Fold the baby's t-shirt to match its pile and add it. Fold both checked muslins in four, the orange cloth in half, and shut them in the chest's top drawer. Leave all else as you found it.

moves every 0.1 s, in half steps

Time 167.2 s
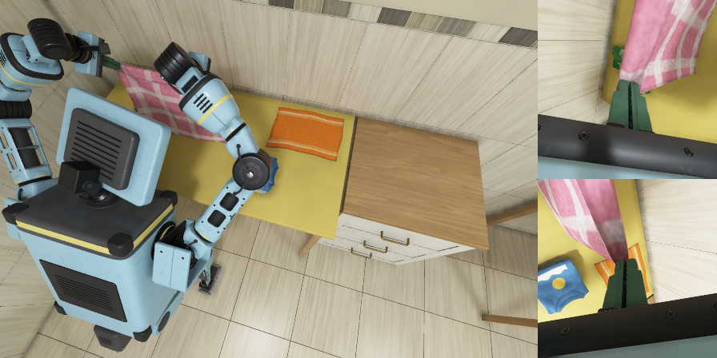C565 R453642403516581557521441578002e489640325 L369642426515581557478559422001e298639379

hold
hold
hold
hold
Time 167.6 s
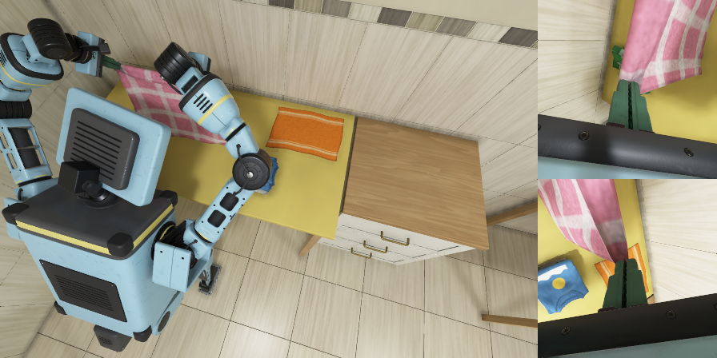C565 R453642403516581557521441578002e489640325 L369642426515581557478559422001e298639379

hold
hold
hold
hold
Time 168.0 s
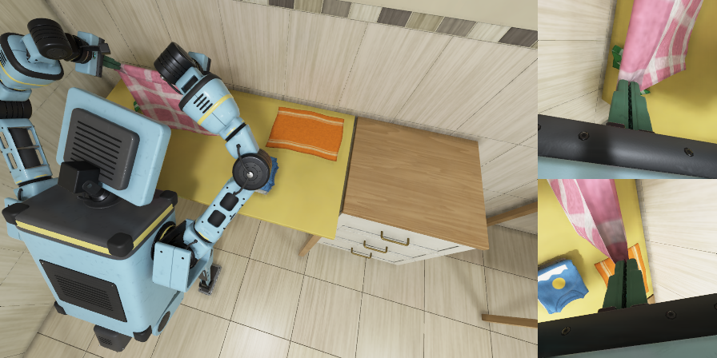C565 R453642403516581557521441578002e489640325 L369642426515581557478559422001e298639379

hold
hold
hold
hold
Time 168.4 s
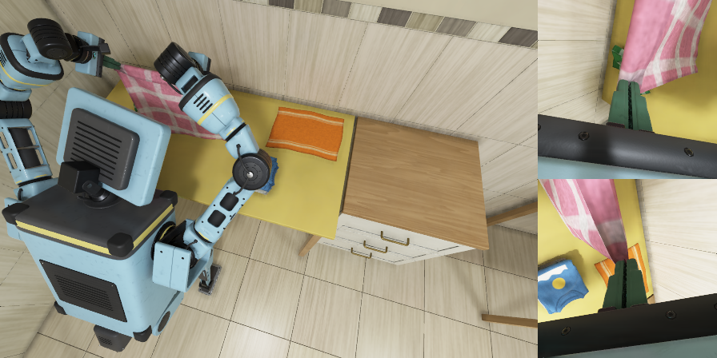C565 R453642403516581557521441578002e489640325 L369642426515581557478559422001e298639379

hold
hold
hold
hold
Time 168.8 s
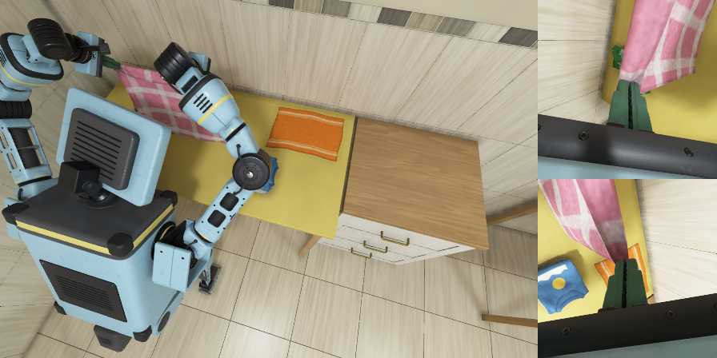C565 R453642403516581557521441578002e489640325 L369642426515581557478559422001e298639379

hold
hold
hold
hold
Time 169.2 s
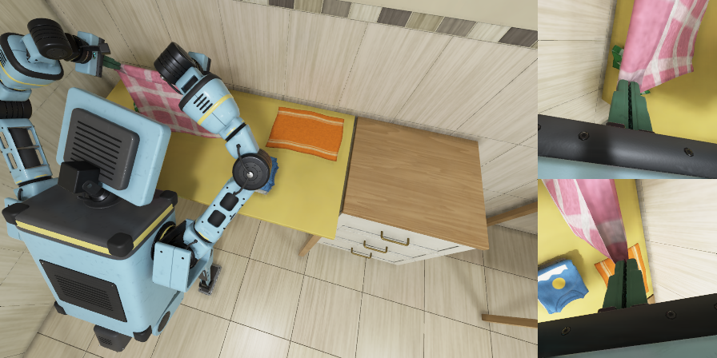C565 R453642403516581557521441578002e489640325 L369642426515581557478559422001e298639379

hold
hold
hold
hold
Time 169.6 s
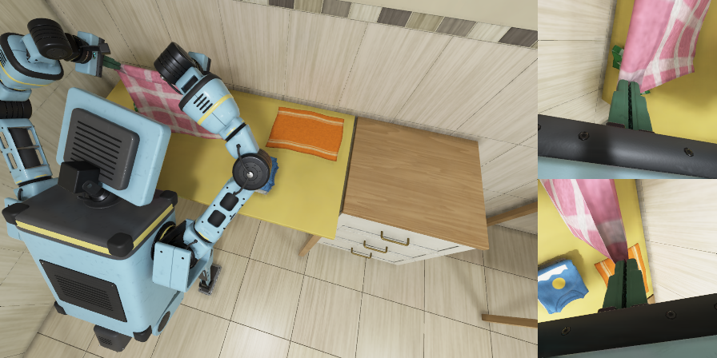C565 R453642403516581557521441578002e489640325 L369642426515581557478559422001e298639379

hold
hold
hold
R507522507 L507522507
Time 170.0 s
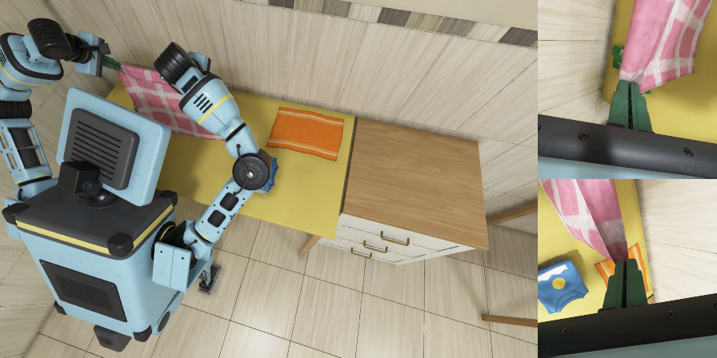C565 R453642403516581557521441578002e489640325 L369642426515581557478559422001e298639379

R515542514 L515542514
R516548523 L515548521
R514542526 L511542526
R513536532 L510534533
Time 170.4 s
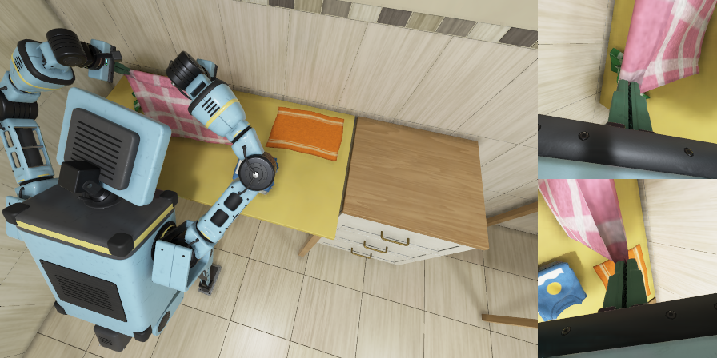C565 R456651407516581557521441578002e492645326 L372651430515581557478559422001e298644383

R511530538 L511530538
R512528544 L512528544
R513526546500500500500 L513528546e515512510
R514526548 L513526546e516508508
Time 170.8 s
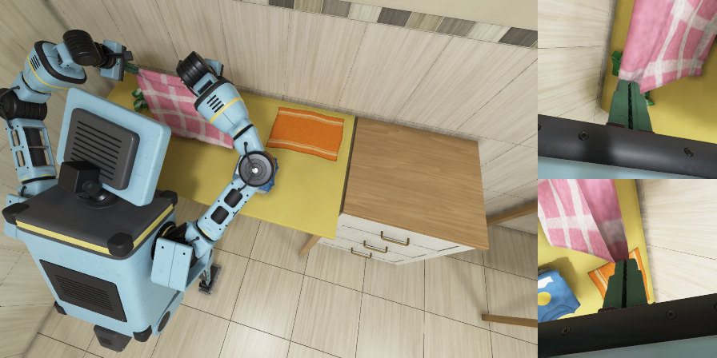C565 R458658416516581556521441578002e491649331 L375657440515581557478559422001e301647385

R513526546 L513524546
R512528544 L514528545
R513530542 L512532541
R512532541 L512532541501500498500
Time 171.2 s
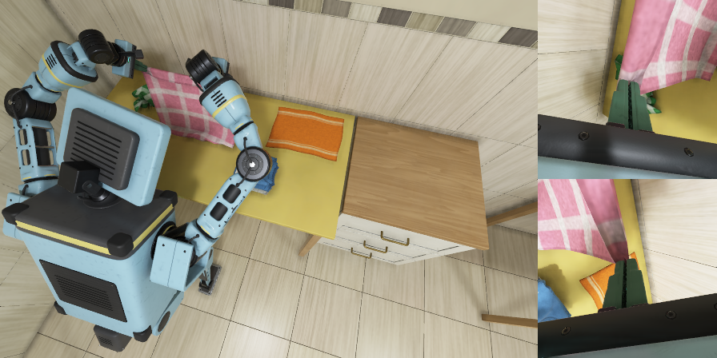C565 R461664426516581556522441578002e489652335 L378663449515581557478559422001e305650388

R510534540 L513534539
R511534538 L511534538
R511536538 L509536537
R511536538 L511536538
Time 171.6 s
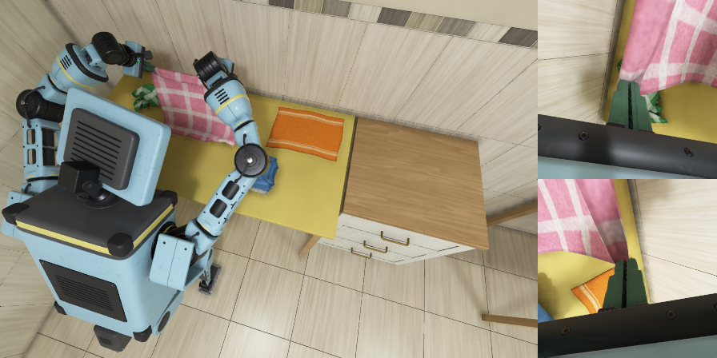C565 R464672435516581556522441578002e487656340 L380671458516581557478559422001e309655391

R509536537 L511538538
R510536535 L510538535
R510538533 L510538533
R512540534 L510540533e516518505
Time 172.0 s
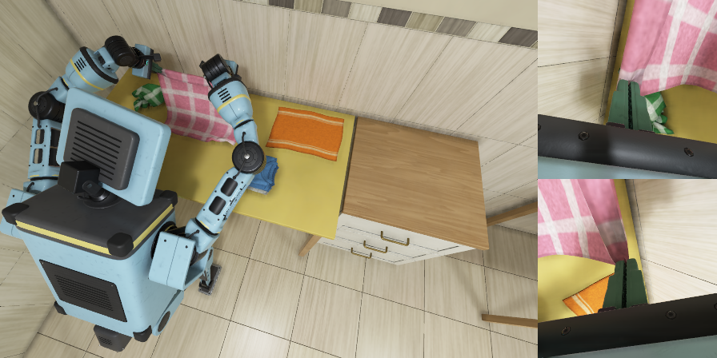C565 R466680443516581556522441578002e484660344 L382680466516581557478559422001e314660393

R510542533 L509540534e518514505
R507542533 L510542533
R510542533 L508544532
R509542530 L508544529
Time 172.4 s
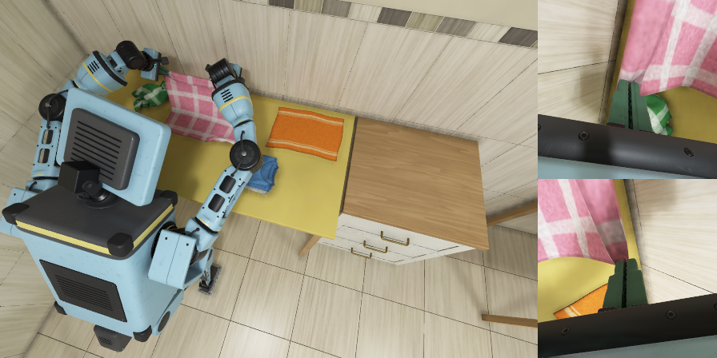C565 R468689450516581556522442578002e481665348 L384689473516581557478559422001e318664394

R509544527 L508544529
R506546523 L508544524
R505546522 L507546522
R505548518 L505548518
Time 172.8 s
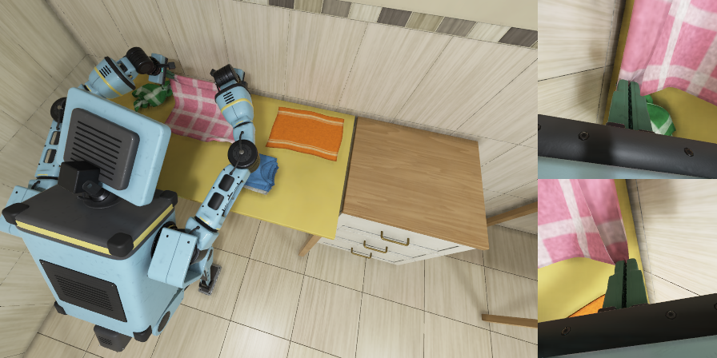C565 R469699456516581556522441578002e479671351 L386699479516581557478559422001e323670396

R505548515 L503550514
R504550512 L504552512
R502548511 L503548509
R501532506 L501530506
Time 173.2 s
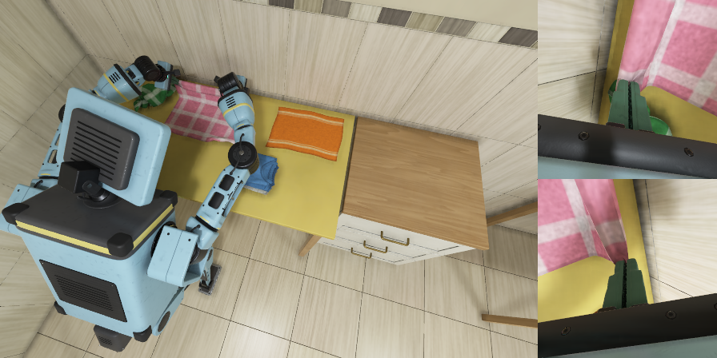C565 R470710459516581557522441578002e478676353 L387710482516581557478559422001e324676397

hold
hold
R500498500
hold
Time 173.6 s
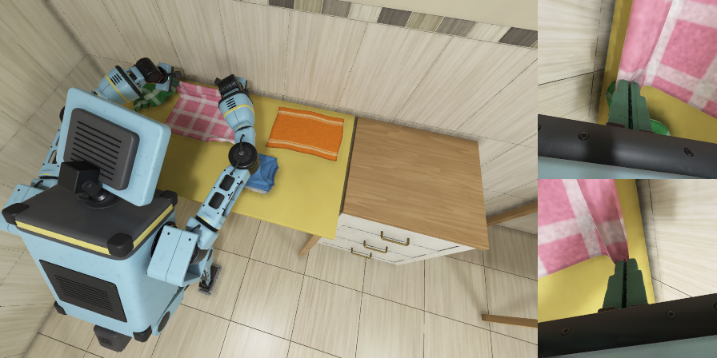C565 R470712459516581557522441578002e478677353 L387711482516581557478559422001e324677397

hold
hold
R499498502
hold
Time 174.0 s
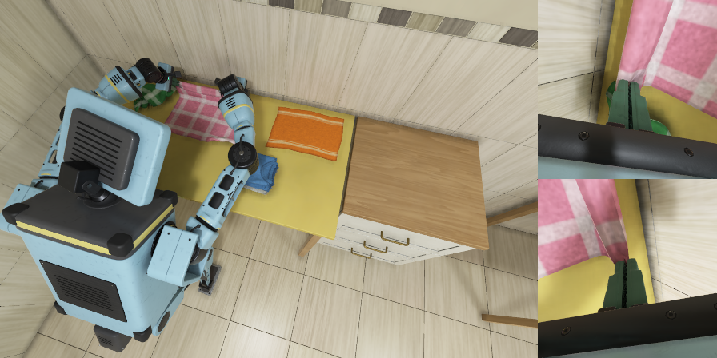C565 R470712459516581557522441578002e478677353 L387711482516581557478559422001e324677397

L501500503
hold
hold
hold
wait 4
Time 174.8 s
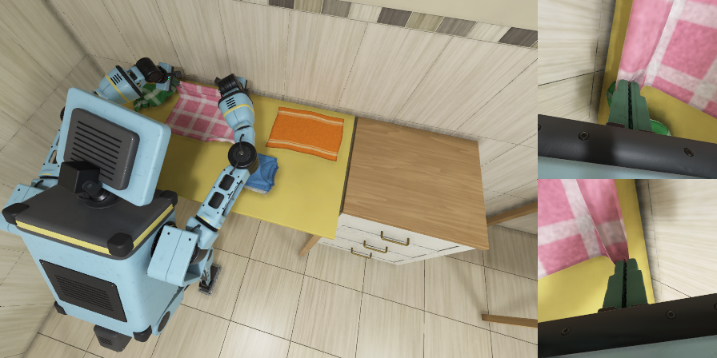C565 R470711459516581557522441578002e478677353 L387711482516581557478559422001e324677397

R501494498 L499492497
R497464486 L495462485
R491428473e515454481 L491428473e480452494
R490412465e514450478 L490410465
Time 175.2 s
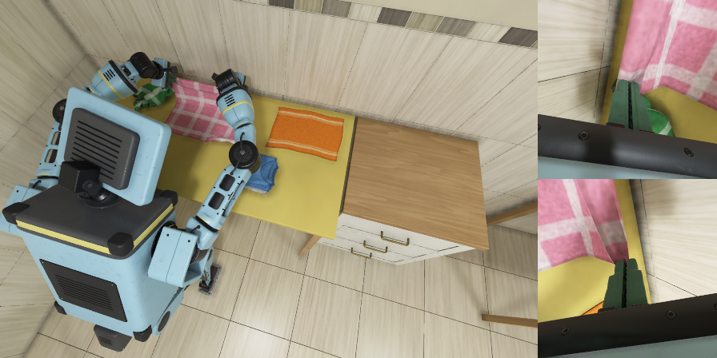C565 R469701455516581557522441578002e479672351 L386700478516580557478559422001e321672396

R490414460e513456480 L489412462
R490420460 L489420462
R488420459 L487420461
R488418456 L488418456
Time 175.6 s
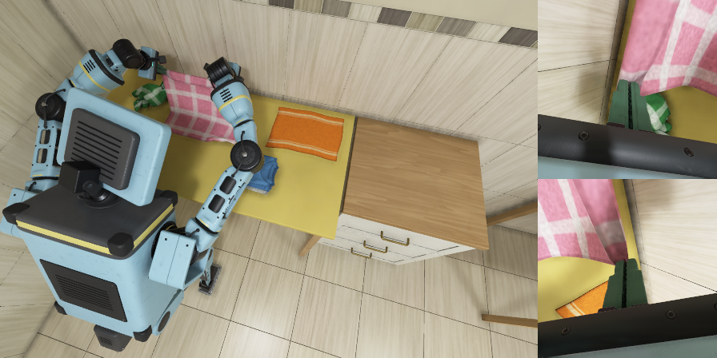C565 R467683446516581557522441578002e482662346 L383682469516581557478559422001e316662394

R486420452 L486420452
R486420448 L485420450
R486424448 L486424448e481456481
R485426445 L485426445e481454478
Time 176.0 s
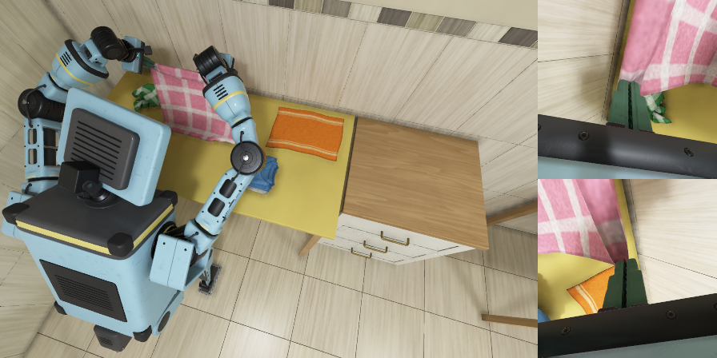C565 R464666435516581557521441578002e484654341 L380665458516581557478559422001e312653390

R483432441 L482430443
R483438439 L483436439
R482442436 L482442436
R479444429 L481446430
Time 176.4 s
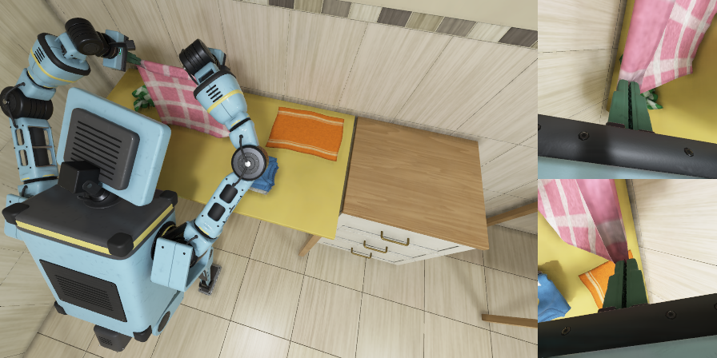C565 R460652421516581557521441578002e486647334 L376651444516581557479559422001e306646385

R480448425 L479448426
R479452422 L476452423e470468473
R480460425 L478460424
R486478452 L486476452
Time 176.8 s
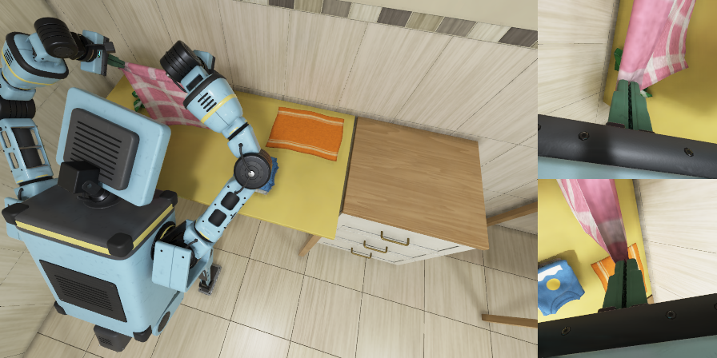C565 R455642404516580557521441578002e489642326 L371642427516580557479559423001e300640380

R495494485
L501502503
hold
hold
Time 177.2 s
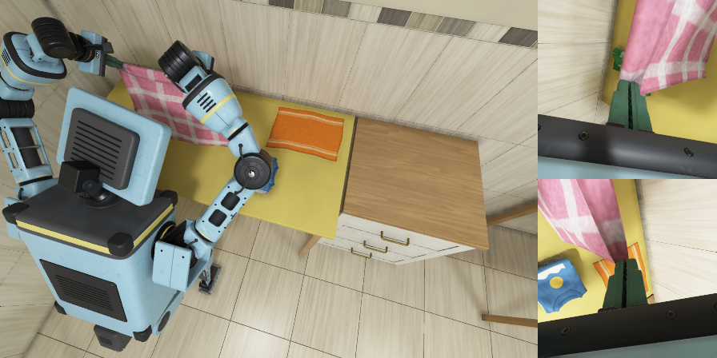C565 R455642404516581557521441578002e489641326 L371642427516581557479559422001e299639380

hold
hold
hold
hold
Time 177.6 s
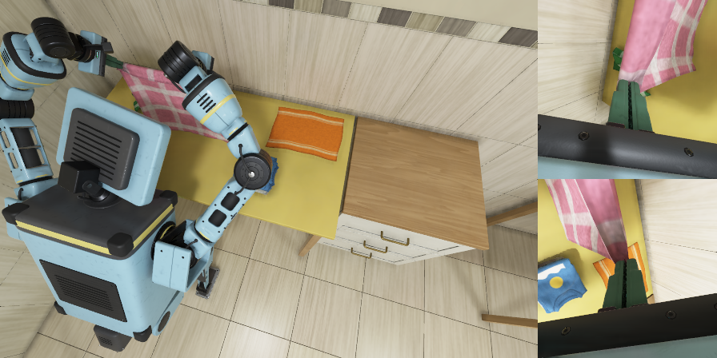C565 R455642404516581557521441578002e489641326 L371642427516581557479559422001e299639380

B496500500
B487500500
B476500500
L498496492502500501500 B465499500
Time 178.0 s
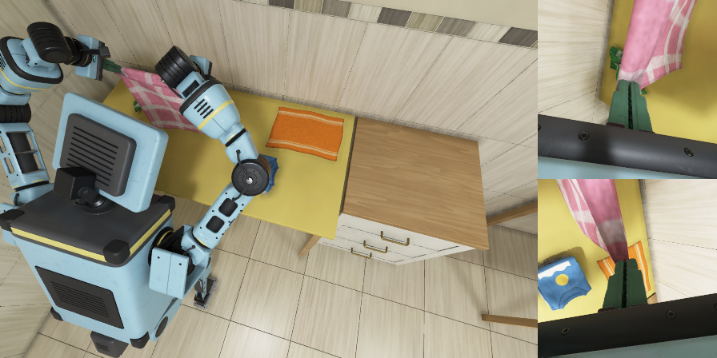C565 R453643397516581556521442578002e488641321 L370642421516581556478559422001e298639375

B455499499
B447499499
B442499499
B438499500
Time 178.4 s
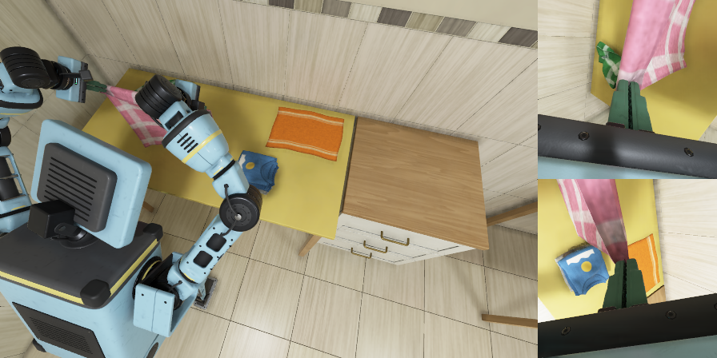C565 R448642374516581557521441578002e482641299 L364642397516581557478559422001e293639353

B435500500
B435500499
L498498499 B437499499
B439499499
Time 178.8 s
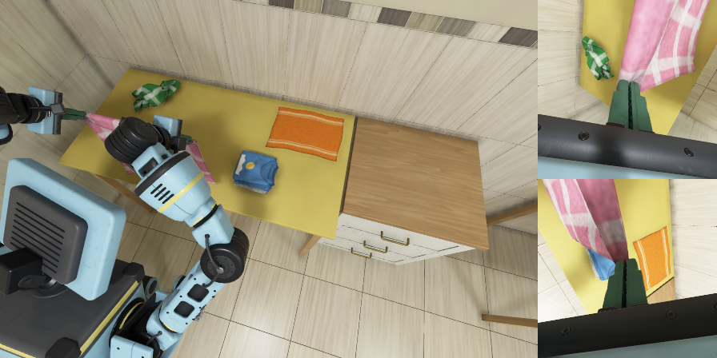C565 R440642345516581557522441578002e475641271 L357642369516581557478559422001e286639325

B445499500
B451499500
B459499500
B469500499
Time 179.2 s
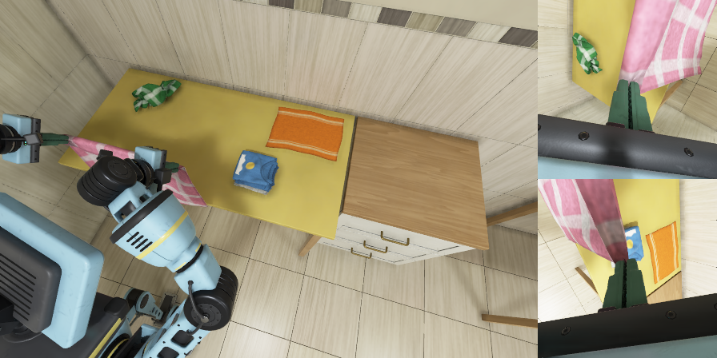C565 R435642325516581557522441578002e470641249 L352641349516581557478559422001e281639304

B480500499
B490500500
hold
hold
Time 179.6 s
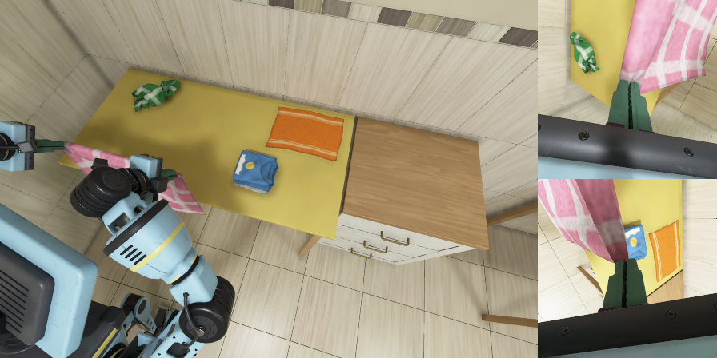C565 R435642322516581557522441578002e468641244 L351642345516581557478559422001e279639299

hold
hold
hold
hold
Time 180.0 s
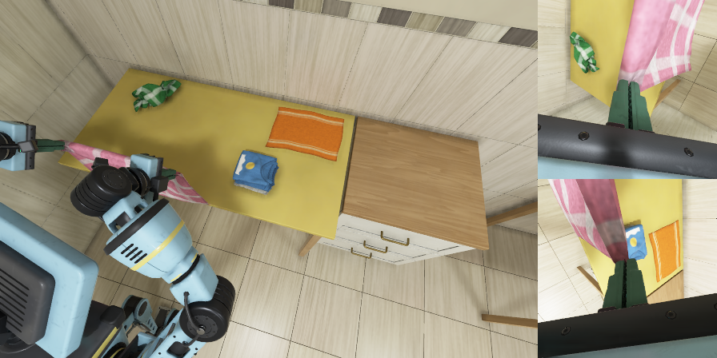C565 R435642322516581557522441578002e468641244 L351642346516581557478559422001e279639299

hold
hold
hold
hold
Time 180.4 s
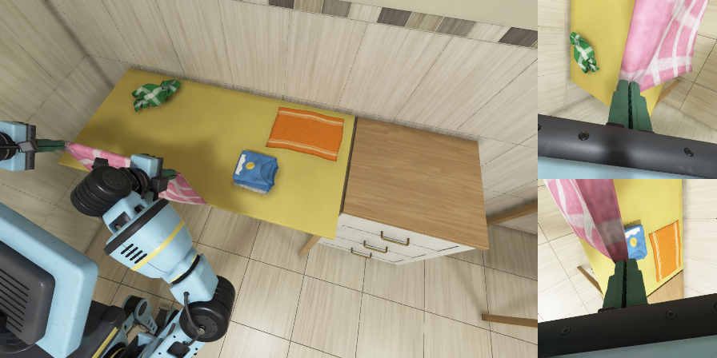C565 R434642322516581557522441578002e468641244 L351642346516581557478559422001e279639299

hold
hold
hold
hold
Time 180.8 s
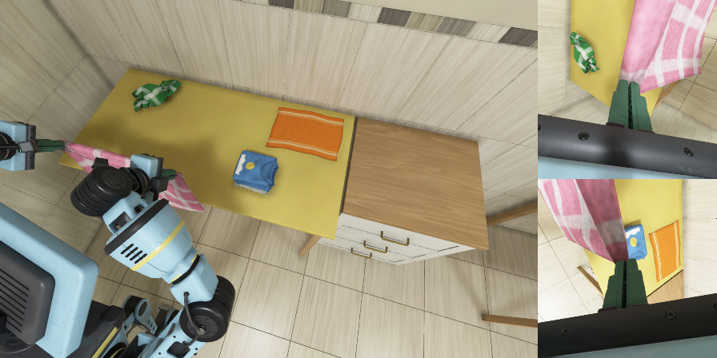C565 R435642322516581557522441578002e468641244 L351642346516581557478559422001e279639299

hold
R500532500 L500532500
R501562503 L500562500
R502576504 L499574502
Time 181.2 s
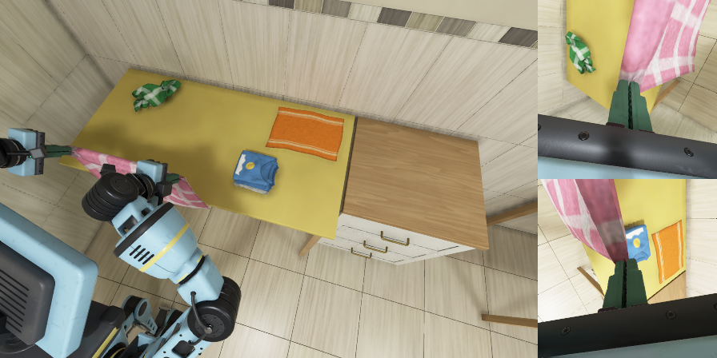C565 R435651322516581557522441578002e471644244 L351650346516581557478559422001e277642301

R501574503 L500572500
R500572500 L499572497e476528511
R500568500499498502500 L498568499e478524507
R500542500 L498542499498498499500
